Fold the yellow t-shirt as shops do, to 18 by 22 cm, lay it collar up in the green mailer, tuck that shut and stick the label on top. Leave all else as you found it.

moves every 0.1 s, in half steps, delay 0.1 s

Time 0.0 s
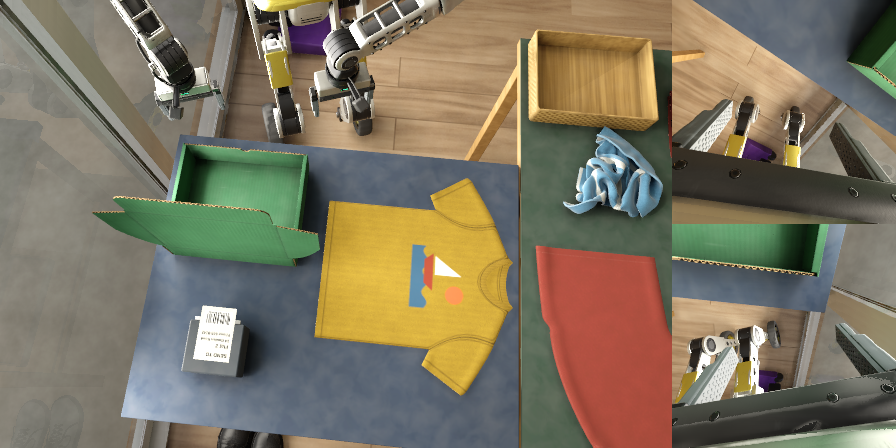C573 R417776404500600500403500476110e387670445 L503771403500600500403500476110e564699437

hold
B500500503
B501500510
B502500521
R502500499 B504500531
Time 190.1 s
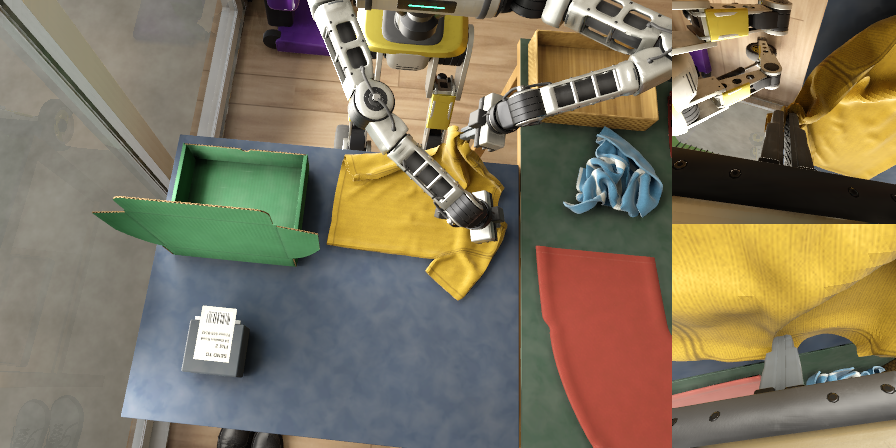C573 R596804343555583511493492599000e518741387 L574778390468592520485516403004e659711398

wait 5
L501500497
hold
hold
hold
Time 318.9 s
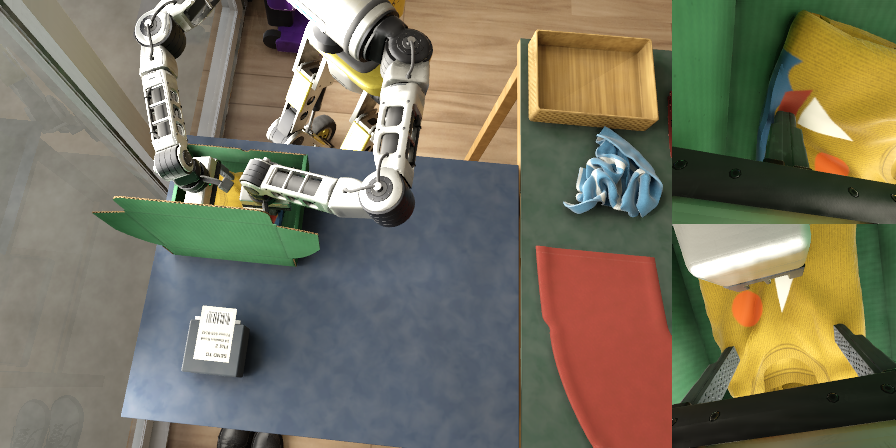C573 R434796355530595497491500400106e406738427 L461804351503600500400503509000e522720329

R506516498
R504518499
R502516499
R500514500
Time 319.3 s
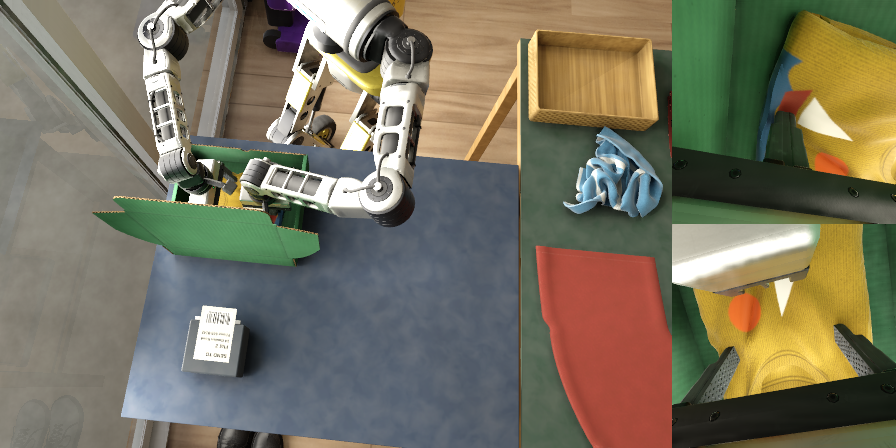C573 R435799355530595498491500400107e407739427 L461804351503600500400503509000e523720329

R496512499501500502500
R491512499501500504500
R487508500500500506500e496492499
R485504501500500506500
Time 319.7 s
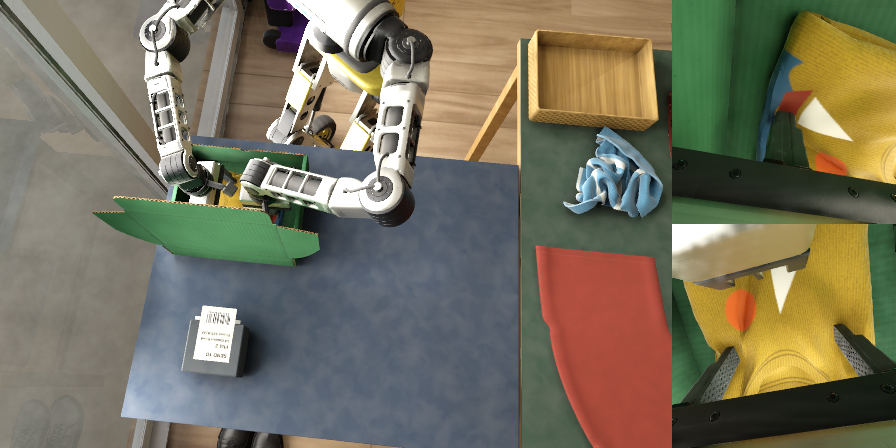C573 R434802355528596498491501400106e407740426 L461804351502600500400503509000e523720329

R482500502500500506500
R482500502500500506500
R482500502500500506500
R483500500503500508500
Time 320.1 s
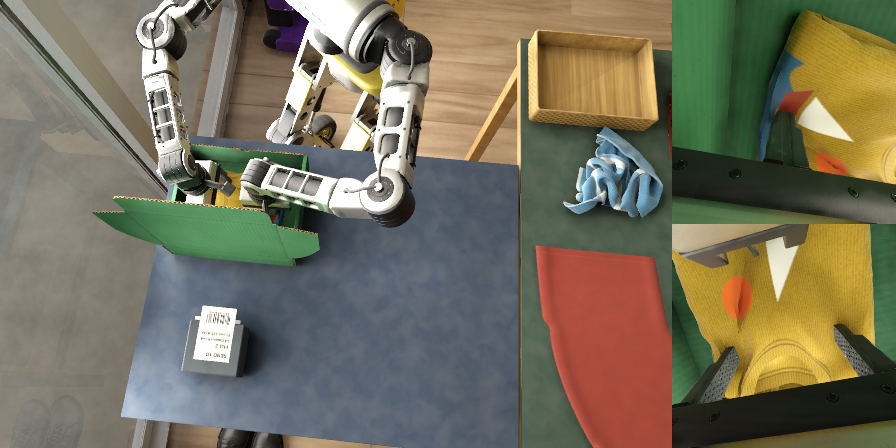C573 R431802355523597498491500400106e406739427 L461804351502600500400502509000e523721329

R483502500503500508500
R485502501500500506500
R484502502500500506500
R482500502500500506500
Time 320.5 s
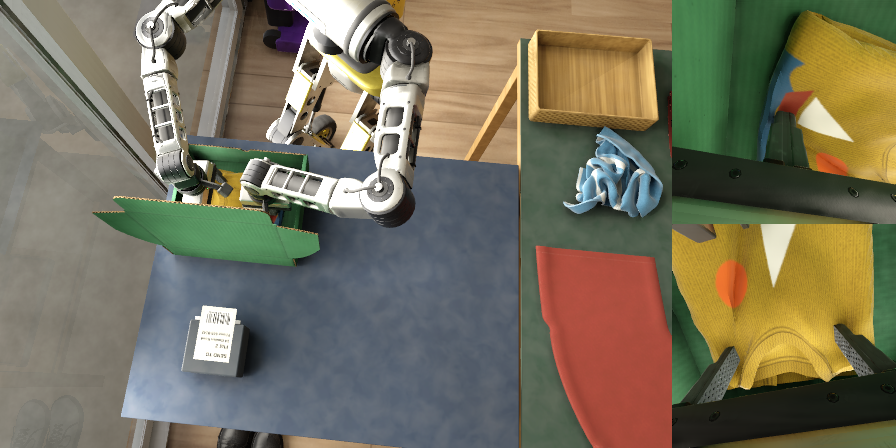C573 R427802355519598499491500400106e406738426 L461804351502600500400502509000e523721329

R484500502500500506500
R484502502500500506500
R483502500500500506500
R483500500500500506500
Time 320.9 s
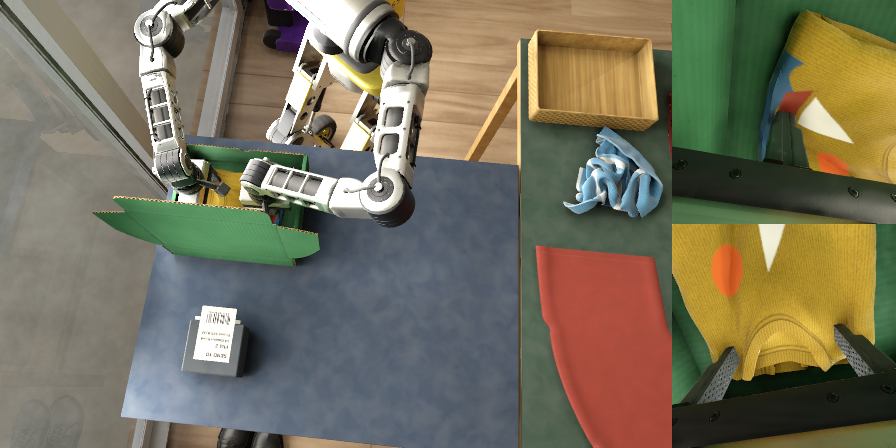C573 R424802356514599499491500400106e405737427 L461804351502600500400502509000e523721329

R484500502500500506500
R484500502502500506500
R485502501502500506500
R487502500500500506500
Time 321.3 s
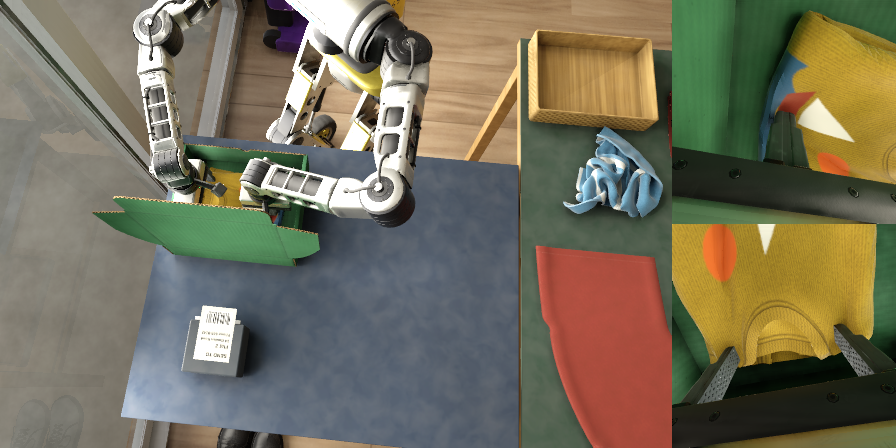C573 R420802356510600500491500400106e405736427 L461804351502600500400502509000e523721329

R492500501
R492500501
R496502499501500502500
hold
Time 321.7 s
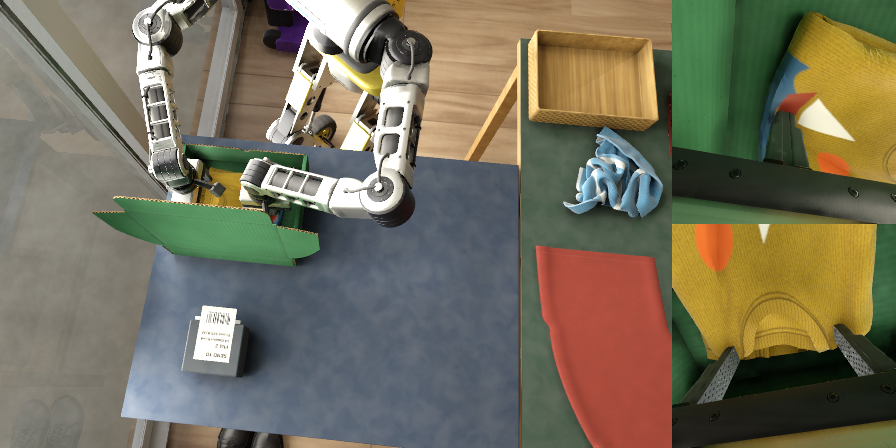C573 R418802356508600499491500400106e405736427 L461804351502600500400502509000e523721329

hold
hold
R494498500501500502500 L503502501501500496500
R487492500499500504497 L503496501
R490478501497500503500 L500482500500500500500
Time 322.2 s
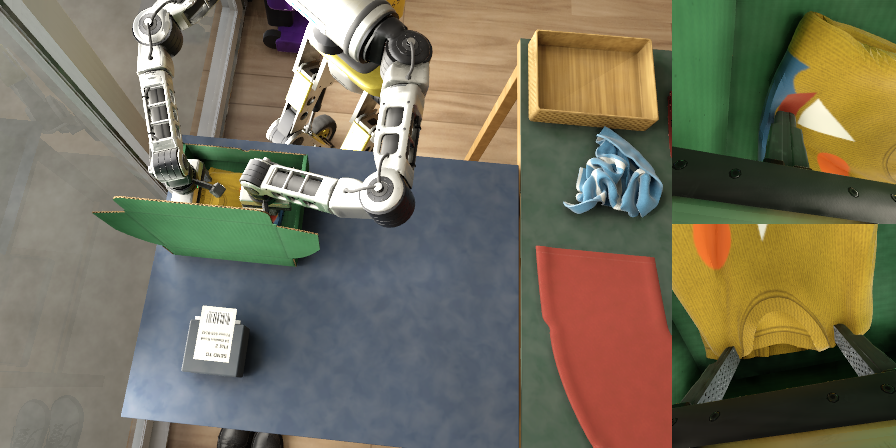C573 R418801356507600500491500400106e405736427 L462804351503600500400503509000e522721329

R499464503494500502490 L500466500
R504448505492502501490 L500448500499498504500
R505438509489500500490e472464523 L500438500500496506510
R505436515485500501500 L504438501502492506507
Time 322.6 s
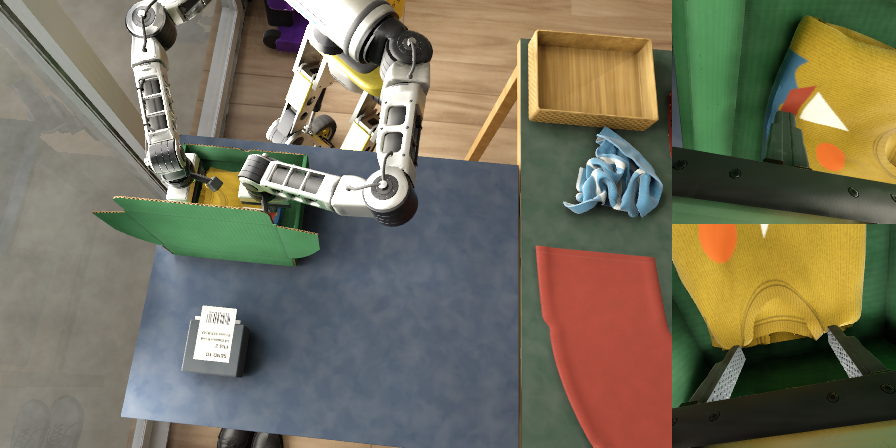C573 R417794357505600496490496401093e402732430 L462797351502600500400502509000e525718329

R507440521484502502480 L511442500501488504500
R509442526484502502500 L515444499501486504505e530470502
R509444531483500500487 L519446500501486504506
R507448533483500500500 L522448501501484504500
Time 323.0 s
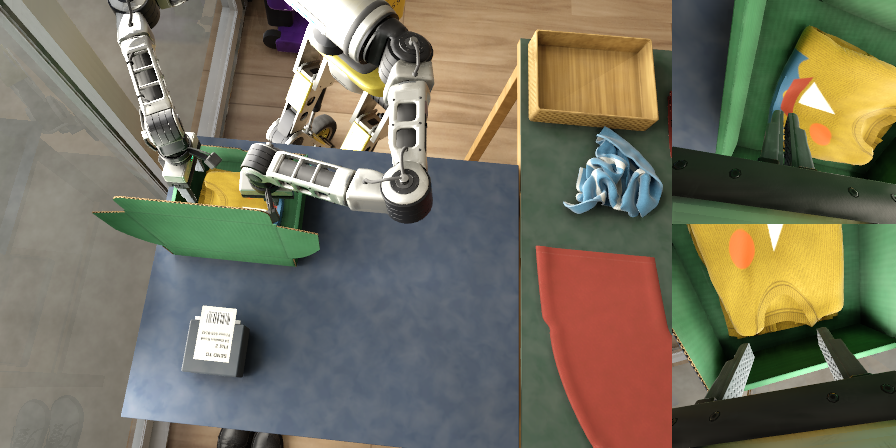C573 R419781361503599484490484402072e394725438 L464784351498600500400498501008e531712329

R507454533485500501491 L522452501501484504504
R507456532486500503500 L521456499502480506500
R507460532486500503490 L523460498503476508504
R506464534486500503500 L525460500505474507500
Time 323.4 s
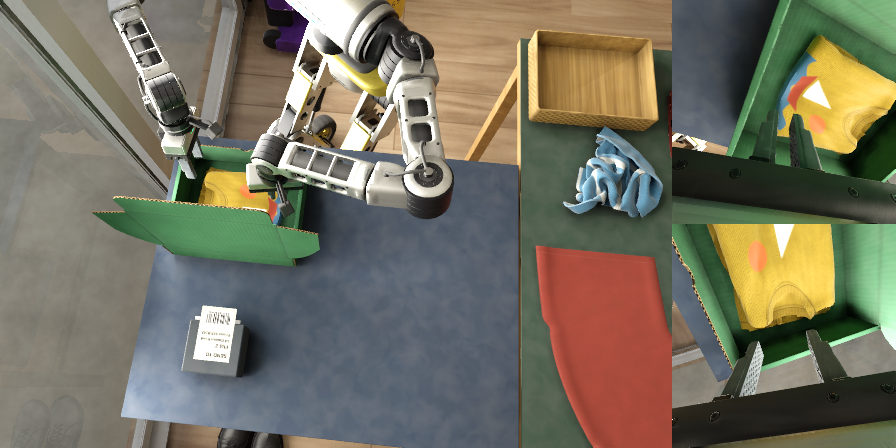C573 R420771368502596472490473404050e388721448 L468774351495600501401495488014e540709330

R506466536489500504490 L526462502505472507504
R506466536489502504500 L528462501505472507500
R506470536487502505491 L530466500505472507504
R505472539486500503500 L530468500505474507500
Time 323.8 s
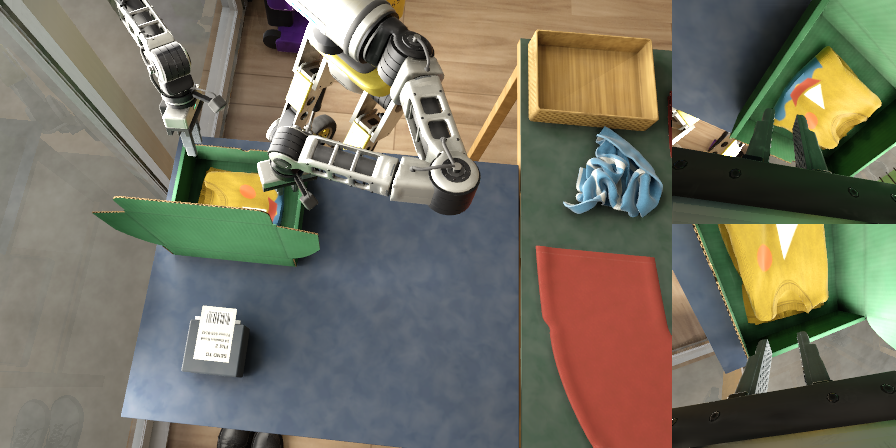C573 R422763375499593463490463408030e385718457 L474765351488599502406490468022e550708331

R505474539488500502492 L532468500505474507503
R504480535491500503500 L530474500504476505500
R504484530491500503497 L527480499502478506500
R503490522492500503500 L521486499501484504500
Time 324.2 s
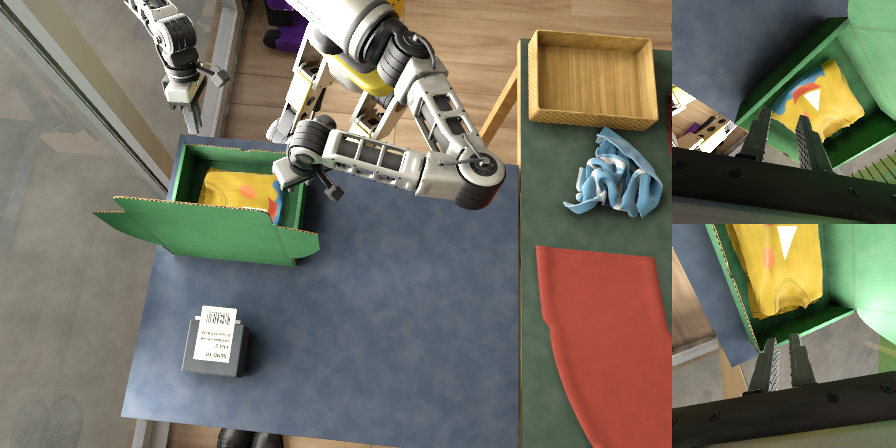C573 R423758383497589454491454412013e382717466 L480759351483598503414486451029e560709334

R503494516494500502500 L515490501501490504500
R501498508 L506496500503494501500
hold
hold
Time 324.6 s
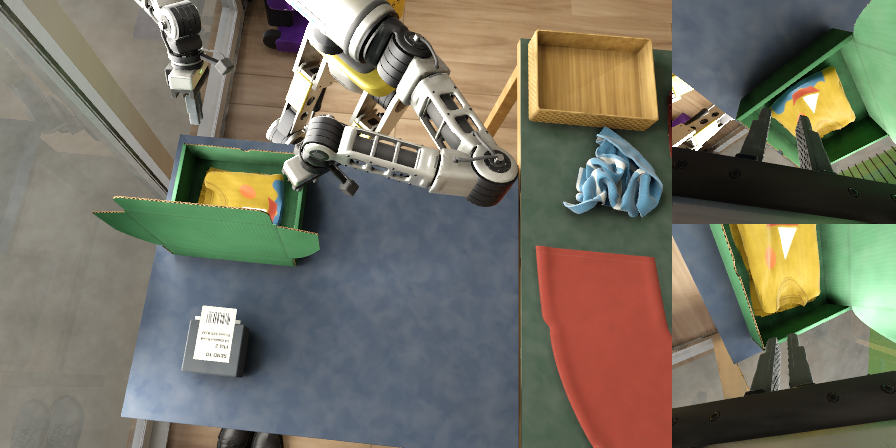C573 R423756387495587450492450414010e382717470 L484756351480598502419485443029e565711336

R500500500 L500500500
B499500501
B496500509
B492500523
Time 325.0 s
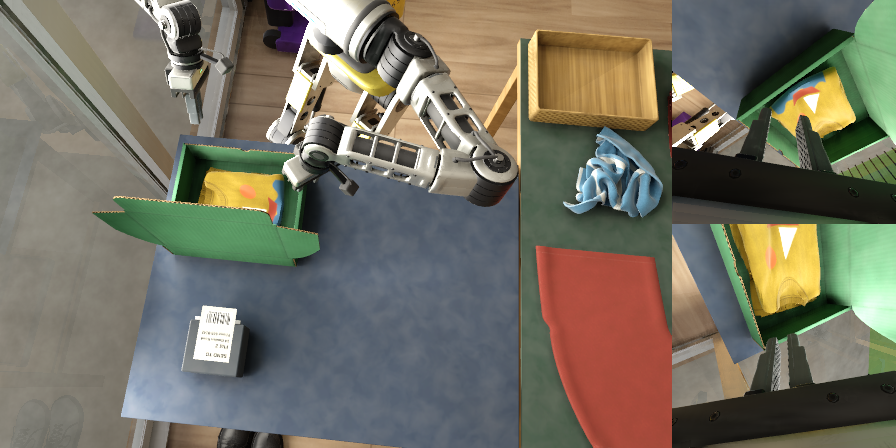C573 R424756387495587450492450414010e382716470 L484756351480598502419485443029e565711336

B487500540
R502500499 L504500499 B482499555
R502500499 B478499565
R502498499 B476498569
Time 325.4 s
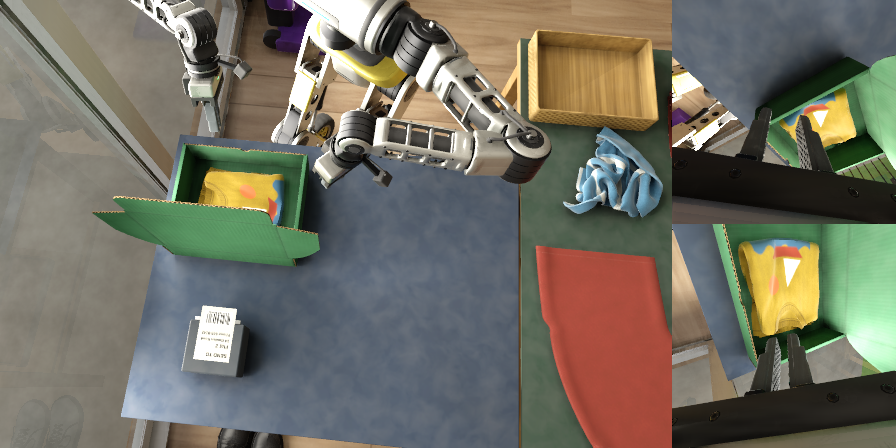C573 R436756381502587450503450413010e384716461 L501756354480598500428485433029e580711347

B477498568
R500500500 B479499563
B482499554
B487499541
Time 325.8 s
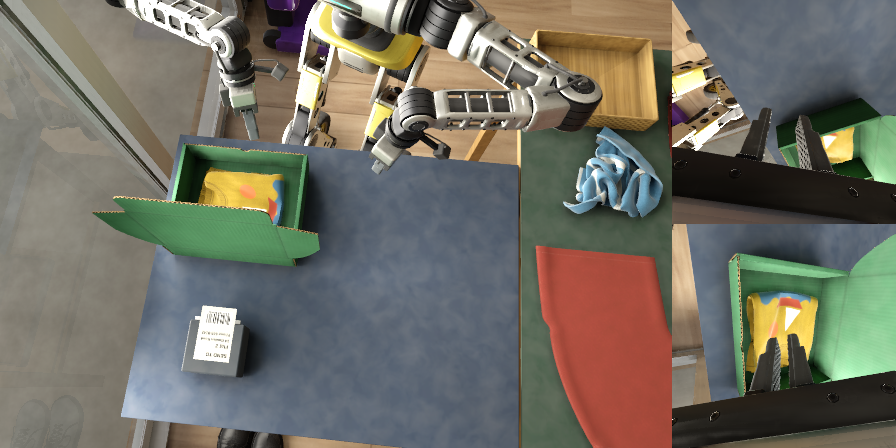C573 R457756377511587452520450416010e390716444 L526756363480598496442485420029e606711372

R498500501 L498500501 B492500525
hold
R497500499 L497500499
R498500501 L497500499
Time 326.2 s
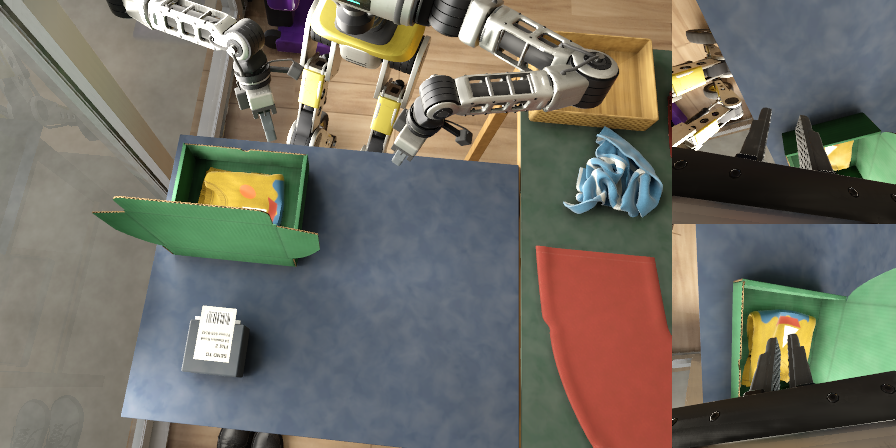C573 R464756377514587452525450417010e394716438 L534756366481598495447485416029e615711384

hold
hold
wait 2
R492496501500502500500 L497492492501498502500
R484492502500506500503 L494482483503496503500
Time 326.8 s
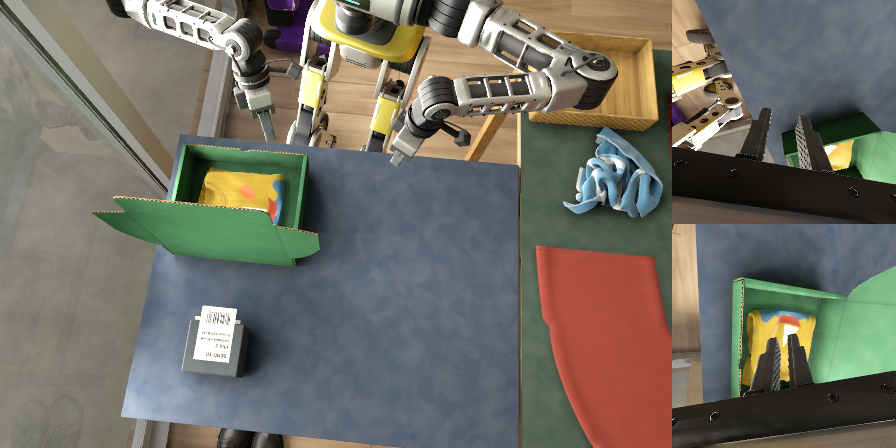C573 R464756377514587452525450417010e394716438 L533756366481598495447485417029e614711383

R471488502500510500500 L488470472504494505500
R460484501500514500495 L483462464507492508500
R451478500498518501500 L478454455508490510500
R447476500498518501500 L474450450508488510500
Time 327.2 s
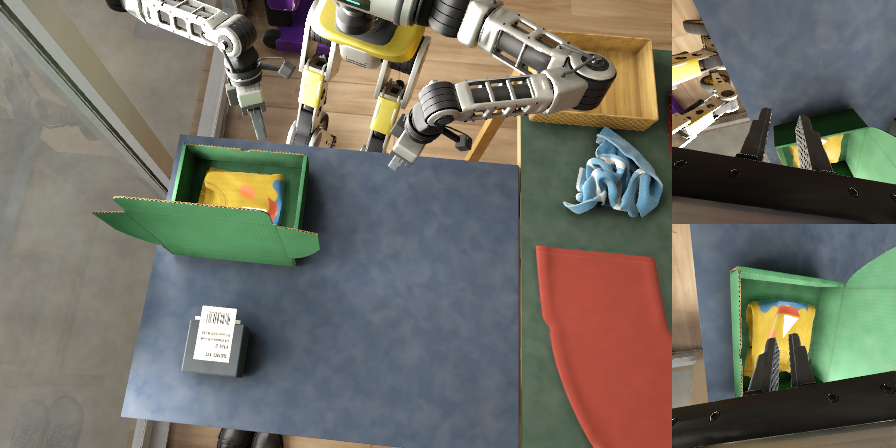C573 R458753377511587451520450416006e392716442 L531751361477597497451486414029e612709382

R444476498500518500500 L471450449508488512500
R442474497500520500500 L470454451508488512500
R442472497497520499500 L470458451508486512500
R441472495497520499493 L468460452508486510500e466476482
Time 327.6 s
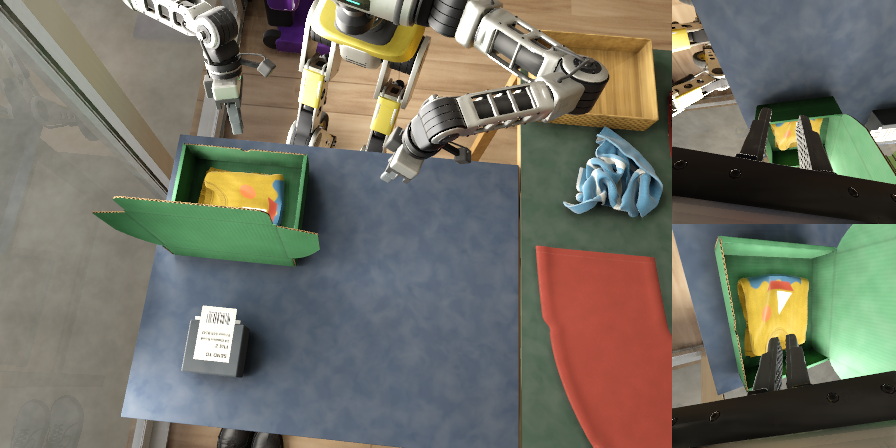C573 R446748377504586450508450414007e389714449 L525740350469595501460488409029e606706377

R441474495500520500500 L466464452508488510500
R440472493500518500500 L464466453508488512500
R440472493498514501500 L464470453507488513500
R438472492498508501500 L462472452507488513500
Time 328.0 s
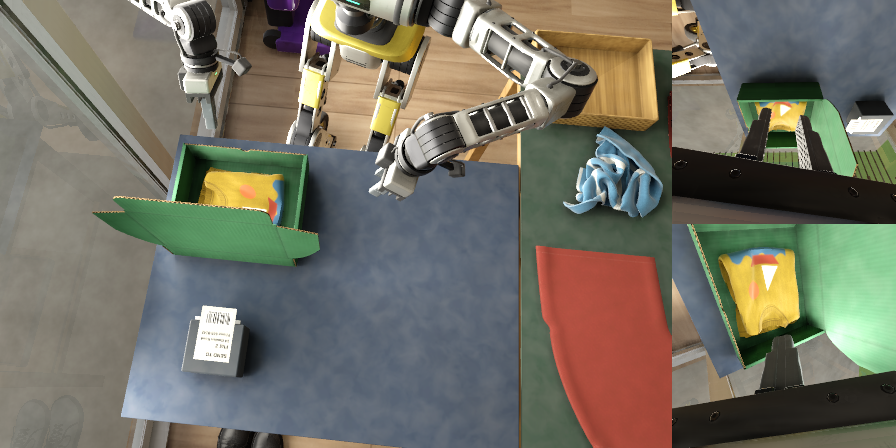C573 R434742376497586449495449414000e387714454 L518732340462592504470492405029e599702373

R437470488498504501500 L456474454507488513500
R435468483e497490520 L452476453506488511497
R436468480498500501500 L450478454506488511500
R435468478496500501500 L451480456507488513500
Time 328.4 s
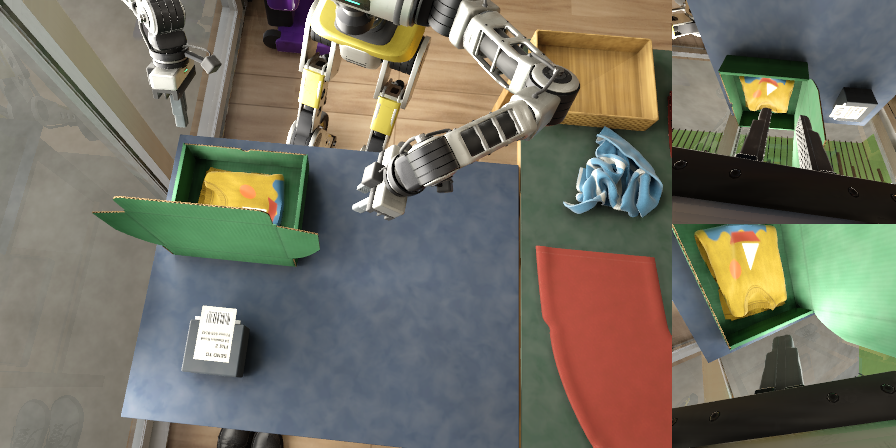C573 R420736374495585448492448415000e386713459 L509727330454588505479494402026e589700369

R436468476 L451482458507488513500
R437468471498500501500 L453488462508488510500
R440468468498500501500 L454496465505490509500
R445470464 L458508470503492508497
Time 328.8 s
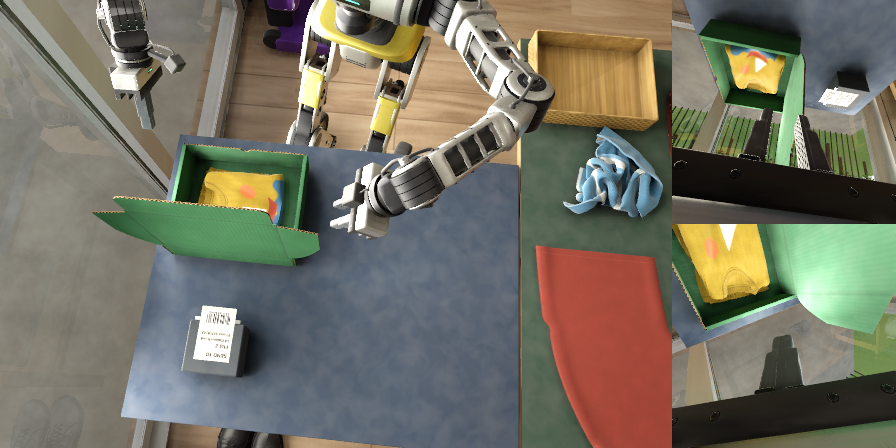C573 R407729368495584447492446416000e386712460 L499723321446584506487499401026e578699365

R450472460 L462530477502496506500
R458476460498500501500 L463548485
R472484468 L466554493e483514493
R484492478 L468546500
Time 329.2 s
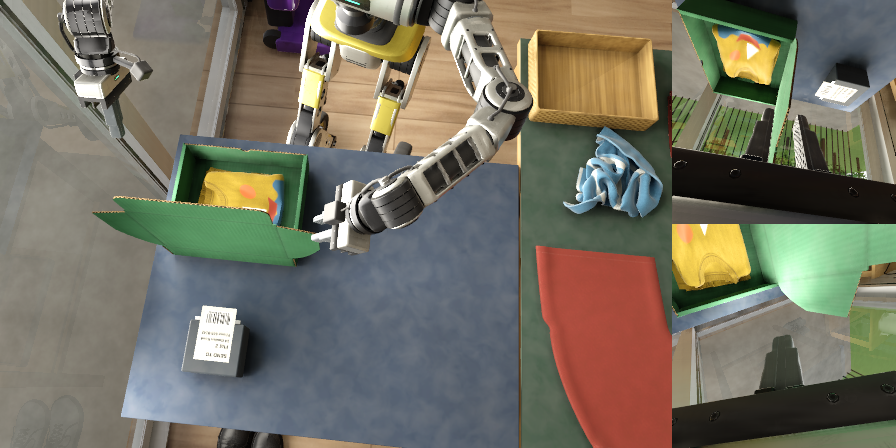C573 R396723360496584446492446416000e388710453 L490728316443582506491500400023e570702363

R492496488 L476534504
R495498493 L484526502
L492514501
L496504501
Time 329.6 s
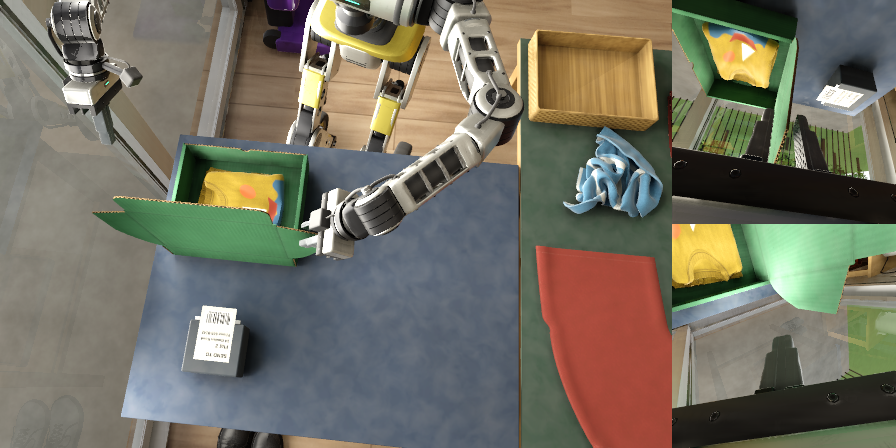C573 R394722357495584446492446416000e389709451 L485737316443582506491500400023e568705362

hold
hold
R500500500 L500500500500500500477
hold
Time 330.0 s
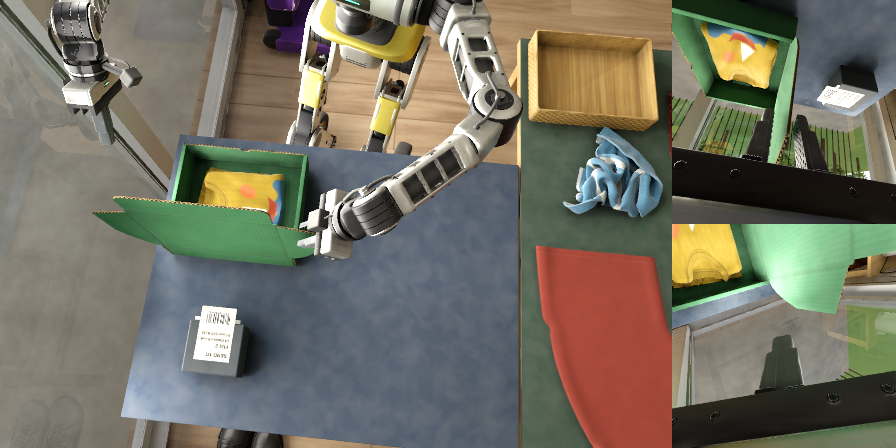C573 R393722357495584446492445417000e389709451 L484737316443582505491500400023e568705362

hold
hold
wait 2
L501500504498500501500
L501500510494500500500
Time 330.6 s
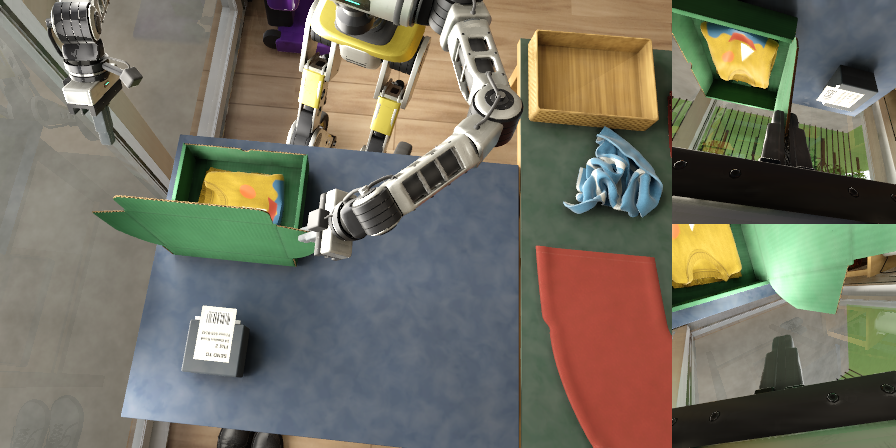C573 R394722357495584446492445417000e389709451 L484737316443582505491500400002e568705362

L503500516492500501500
L503500520487500500500
L502500525485500501500
L504502528484502502500
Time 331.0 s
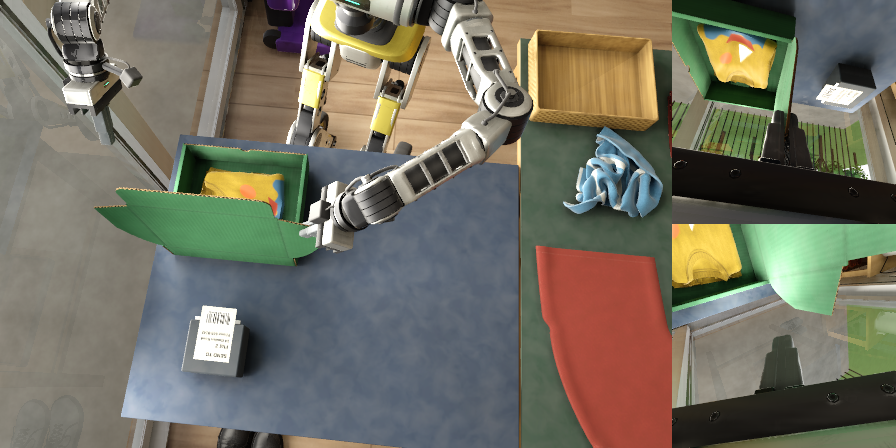C573 R394722357495584446492445417000e389709451 L485737319442582500491494401002e573704363

L504502530482502502500
L502504531482500502500
L502504531482500502500
L502506531482502502500
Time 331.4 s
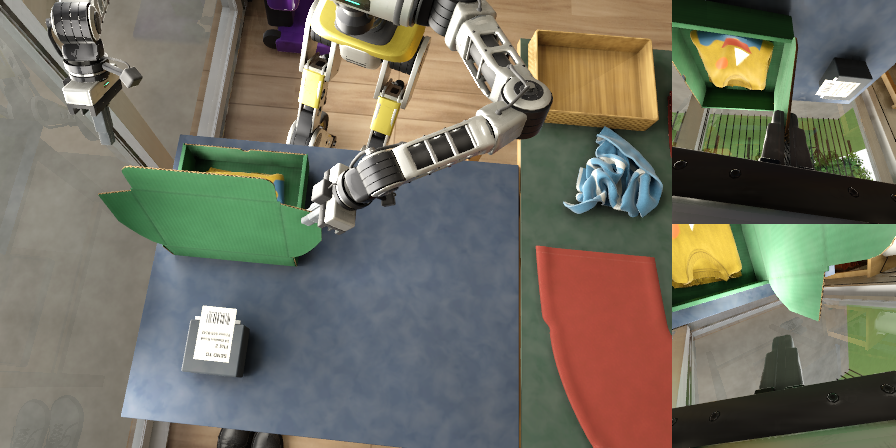C573 R394722357495584446492445417000e389709451 L485738326441580489491481402002e581703365

L502508529482502502500
L502510529482502502500
L504510528482500502500
L504510528482500502500
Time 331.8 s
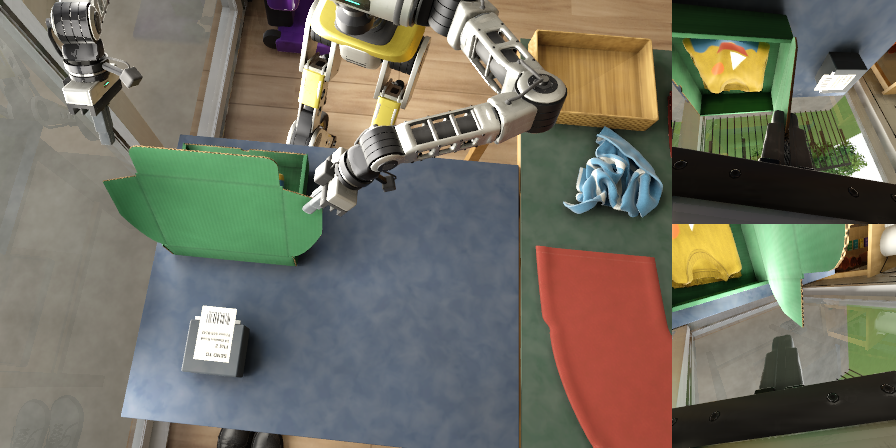C573 R393722357495584446492445417000e389709451 L486739332440577479491467406002e587702367

L504512528481500500500
L503514527481502500500
L502514525484502502500
L501512521485500501500e508494506
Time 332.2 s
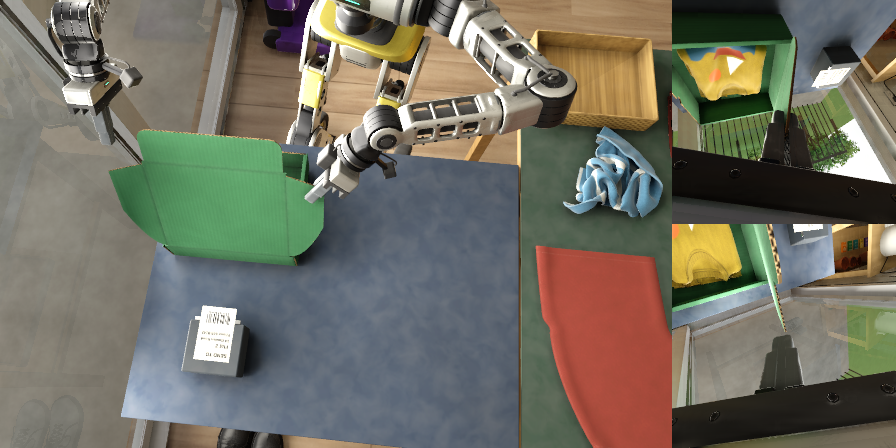C573 R394722357495584446492445417000e389709451 L487742338439573468492455411002e591701369

L502508516490500501500e504494505
L500506511494502500500
R500500500 L500504506496502499500
hold
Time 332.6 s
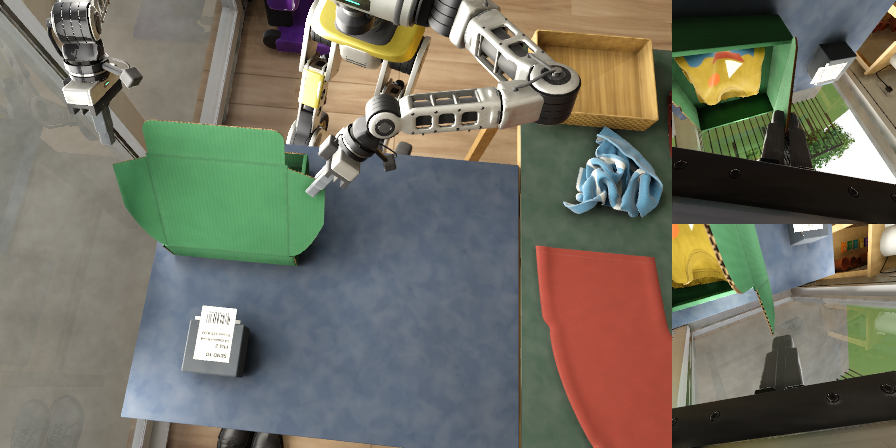C573 R393722357495584446492445417000e389709451 L487744341439570463492448415002e592701370

hold
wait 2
R501506496
R501512491
R502520487503500501500 L499502498
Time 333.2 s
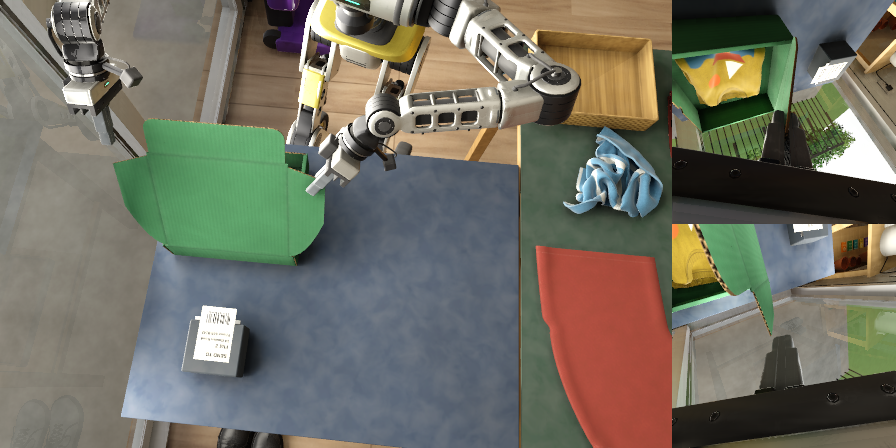C573 R394722357495584446492445417000e389709451 L487744342439570463492448415002e592701370

R503528484
R502534480 L499502498498500501500
R500540477502500499500e503506490
R500544475
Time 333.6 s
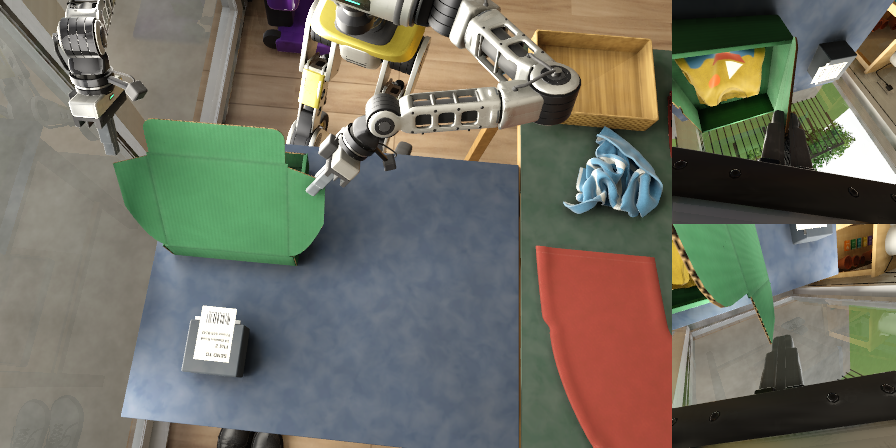C573 R394728354495584447493446416000e390711448 L487744342439570463492447415002e592701370

R498548475
R498550477
R499544479
R499530485 L499502498501496502500
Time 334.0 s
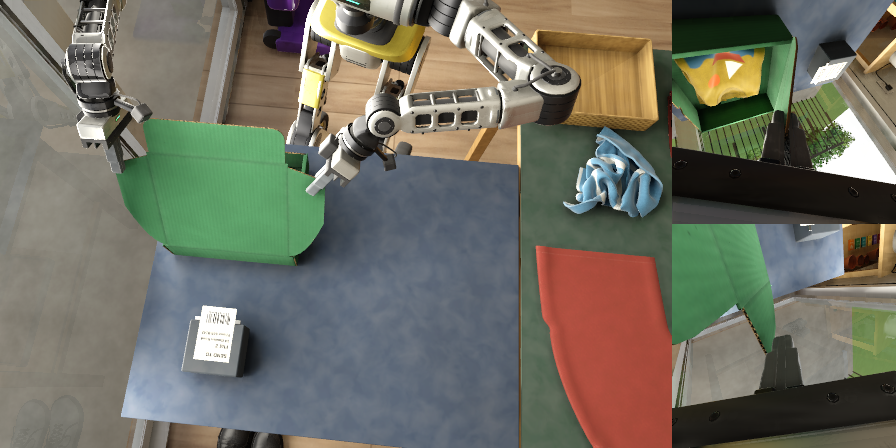C573 R394738349495585447492447415000e390714446 L487744342439570462492447415002e592701370

R497516492502500499500 L499500496504492505500
R497504497504500501500 L499498492506486506500
R497502499506500500500 L499496490510480509500
R499500498506500500500 L499494490512478511500
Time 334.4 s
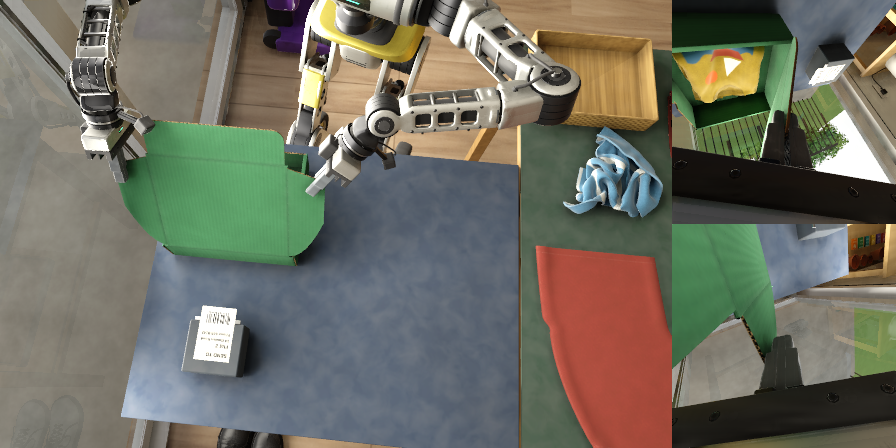C573 R393742346495586449492448415000e391715444 L487744341439569461498450414002e592701370

L499494492512476509500
R500502500504500499500 L498496494510476509500
R500502500 L498498494510474509500
L497498497512474509500
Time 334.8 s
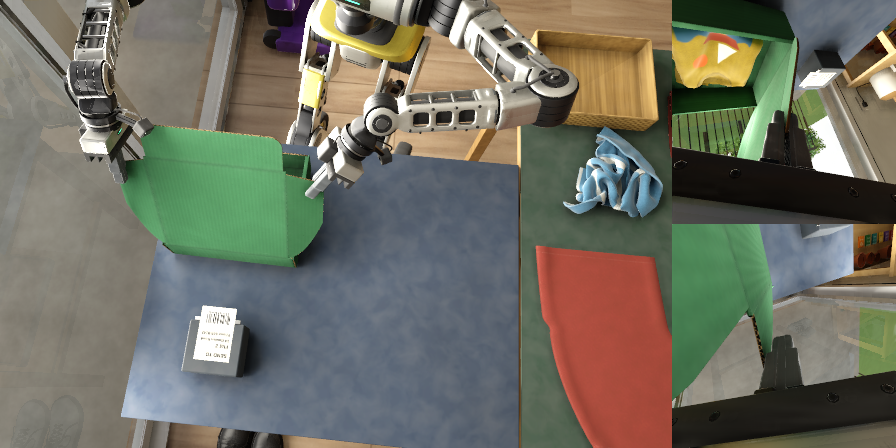C573 R393742346496587452492451413000e392714442 L486743340440567457515457411002e591701369

R501500502503500501500 L497498497512474509500
R503502501 L496498499512474509500
R502502499 L495500498512474509500e482490496
R502502499502500499500 L494500496511474507500
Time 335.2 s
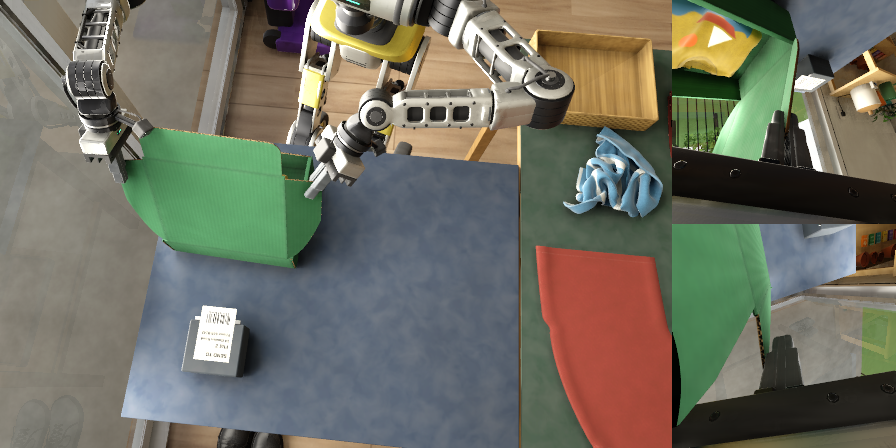C573 R394741346495588453492453412000e393714441 L486742339443566451533464413003e589701368

R502502499 L494498496511474507500
R506500498 L494496496511474507500
R506500498 L494496494511474507500
R508500497 L494496494510474505500
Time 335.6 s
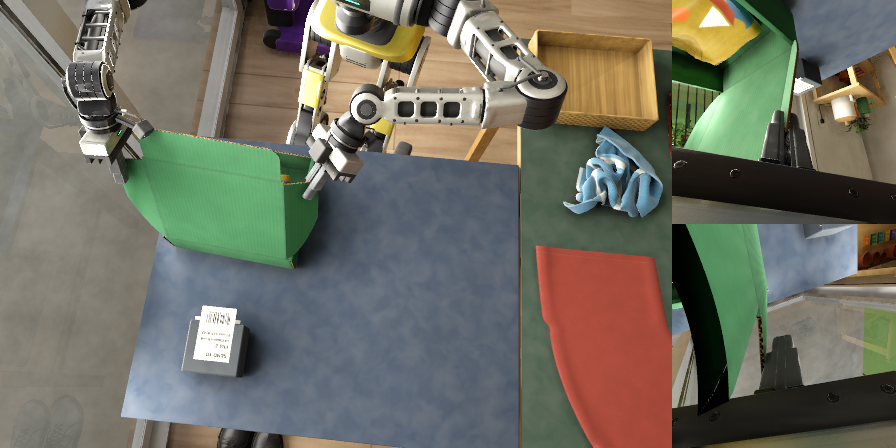C573 R394741346496589454492454412000e393714440 L484742338448565445550472418002e585700367

R507500495502500499500 L492496494510476505500
R509498497 L492498494510476505500
R509498497 L492498496510474505500
R508500499498500501500 L491498499508474506500
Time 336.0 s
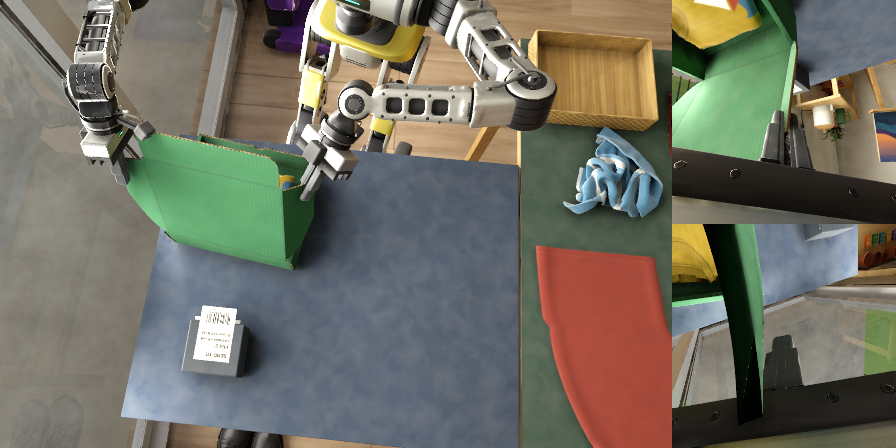C573 R395740345496589455492454411000e394713439 L483741337454567441565480427002e580699366

R509500501496500501500 L492500501508474506500e468482499
R510502503494500500500 L492502503506474504500e465484497
R512502504494500500500 L491500505504474505500e461490497
R512504504494500500500 L491502503503474503500e461492497
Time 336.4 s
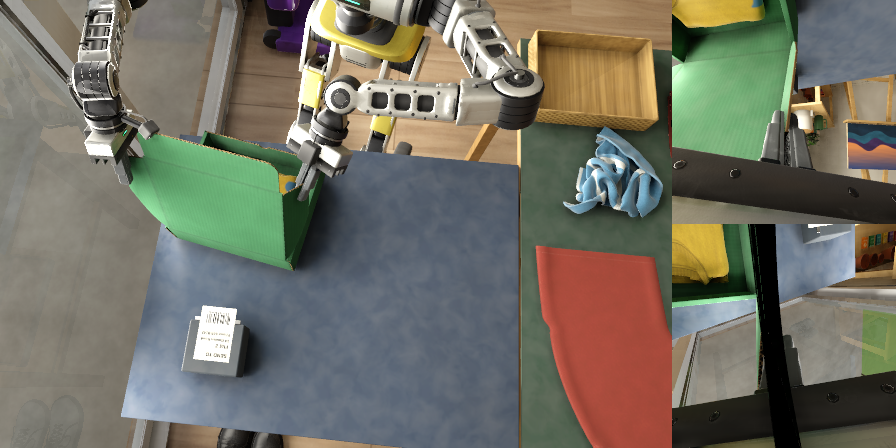C573 R397740345496588453492452412000e393713440 L481740337462567436579487440002e574696365

R513504506494500500500 L491502503503474503500
R513504508494500500500 L491500503503474503500
R513504506492500501500 L489500506503474503500
R512502504 L489502504503474503500
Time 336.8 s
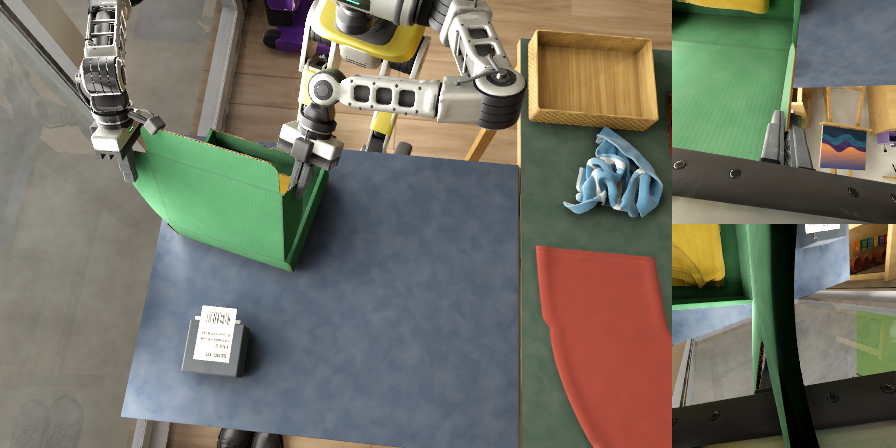C573 R399741346495586449492449415000e392714443 L480740338471566431589492455002e566695365

R514502504496500501500 L491502503503474503500
R516502503 L490502501503476503500
R516504503498500501500 L489502504503476501500
R518504502498500501500 L487502505501476502500
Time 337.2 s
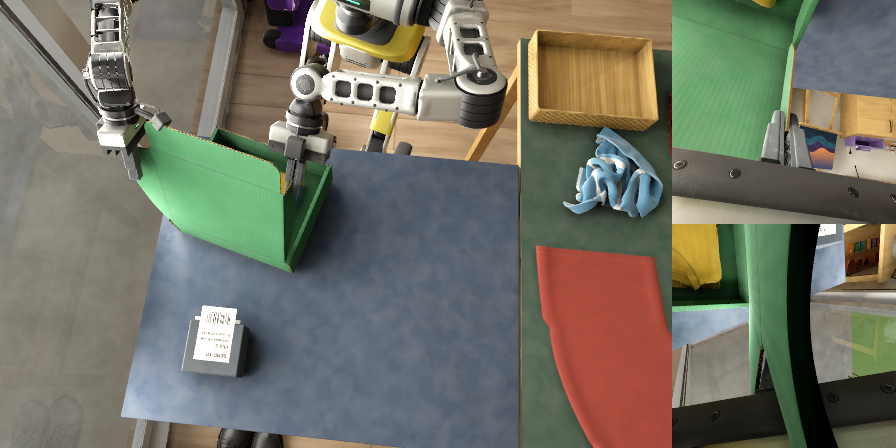C573 R401741347495584446492446416000e390715445 L478740338482566427596498473003e558694365

R517504500 L485502505501476502500
R517504500499500503500 L487500505501480502500
R517504500 L487498505501484502500
R515504499499500503500 L487498505500488500500
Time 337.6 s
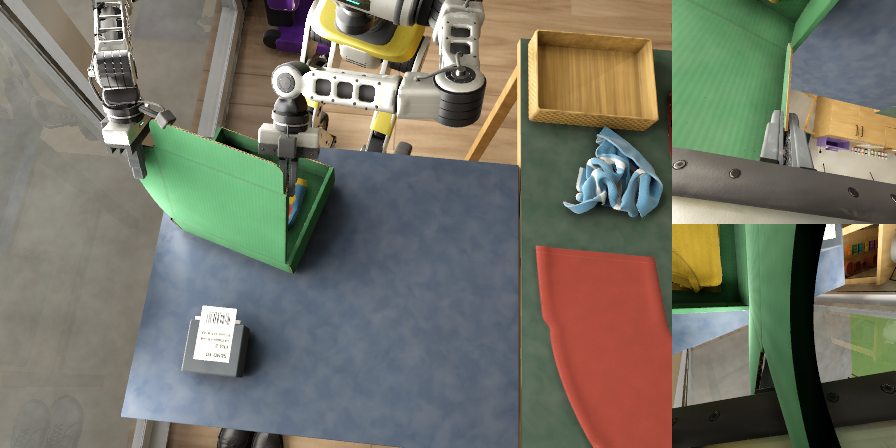C573 R403741348496583445492445417000e390716445 L476741338494567426600501493004e550694365

R514504497 L489498504500494500500
L491498505499500498500
hold
hold
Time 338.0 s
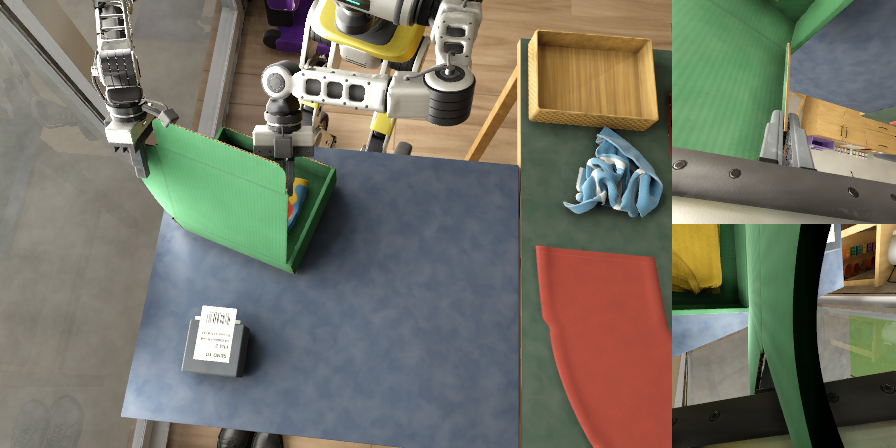C573 R404741348496583444492444417000e390716446 L475741338499567426600503501005e546695366

hold
R502504499
R496502501
R486500503
R480496505
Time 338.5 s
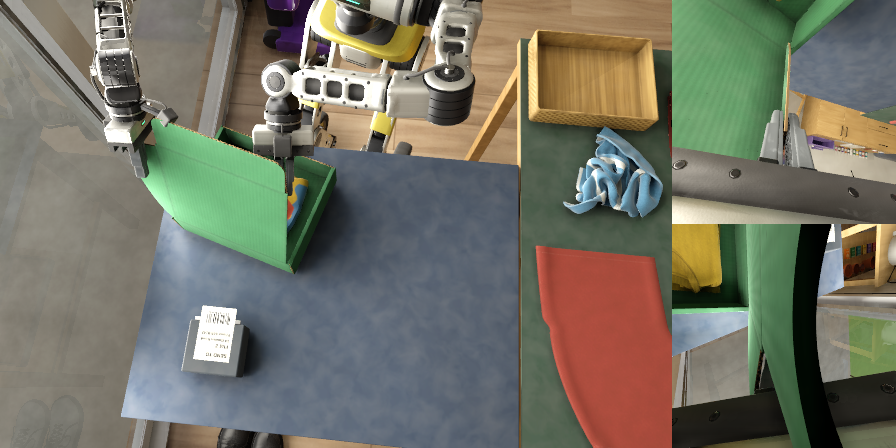C573 R403741349496583444492444417000e390716446 L475741339498567425600503501004e546694366

R479490507502504499500
R482484509503506497510
R485476512506508492507
R488470513507508489508
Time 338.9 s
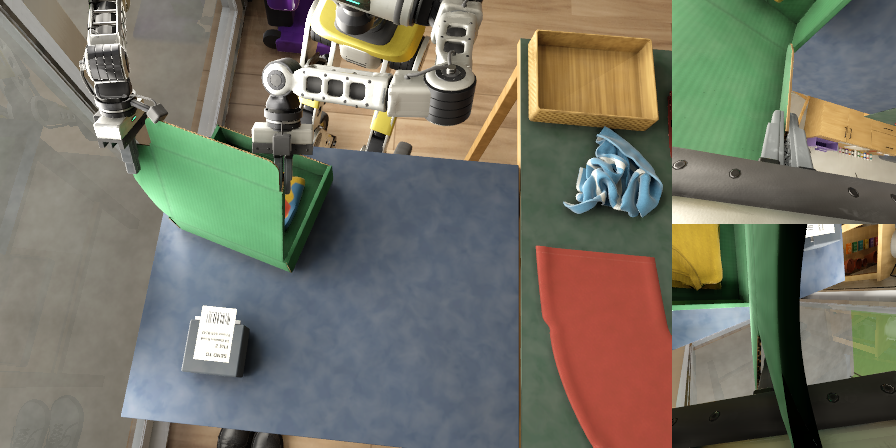C573 R400738350496584446489446417010e389715447 L474740339496567426600504498003e546694366

R491466516508508487500
R494466519508508487503e504478499
R497470520508510487500e503478503 Le491492505
R499476522508510487510
